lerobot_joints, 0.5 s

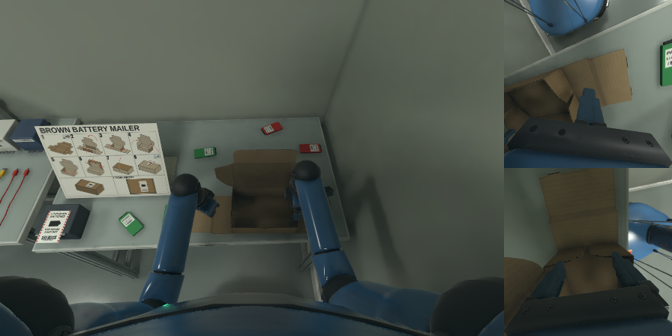R joints -9 5 94 0 -99 -84, 462 -153 83, 0 0 -100, -100 -5 0, 86. L joints -6 -3 104 9 -95 -23, 431 144 89, 8 -17 -98, 50 86 -11, 0. Torso joints 826. Base. Head 0 57. Camera 98 1 898, 54 0 -84, 0 -100 0
{"right_j1.pos": -9.2, "right_j2.pos": 5.0, "right_j3.pos": 94.3, "right_j4.pos": 0.0, "right_j5.pos": -99.1, "right_j6.pos": -83.6, "right_grip.pos": 91, "left_j1.pos": -5.8, "left_j2.pos": -2.9, "left_j3.pos": 103.7, "left_j4.pos": 9.2, "left_j5.pos": -95.3, "left_j6.pos": -22.7, "left_grip.pos": 0, "t1.pos": 825.8, "forward.pos": 0.0, "left.pos": 0.0, "turn_left.pos": 0.0, "pan.pos": 0.1, "tilt.pos": 57.3}

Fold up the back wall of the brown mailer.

{"right_j1.pos": -9.1, "right_j2.pos": 4.4, "right_j3.pos": 93.4, "right_j4.pos": 0.2, "right_j5.pos": -97.8, "right_j6.pos": -83.6, "right_grip.pos": 92, "left_j1.pos": 3.2, "left_j2.pos": 1.5, "left_j3.pos": 94.3, "left_j4.pos": 2.8, "left_j5.pos": -93.8, "left_j6.pos": -13.2, "left_grip.pos": 0, "t1.pos": 825.1, "forward.pos": 0.2, "left.pos": 0.0, "turn_left.pos": 0.0, "pan.pos": 0.2, "tilt.pos": 57.3}
